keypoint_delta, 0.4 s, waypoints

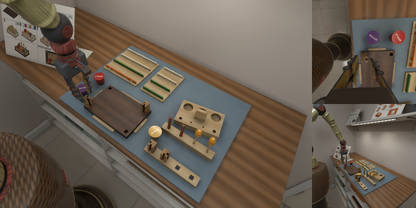R -267 583 497, 0 100 1, 59 -1 81, 35. Base. Camera 695, 2 79 61, 100 -3 0

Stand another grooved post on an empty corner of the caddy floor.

R614498419499500500499500500 B500500500
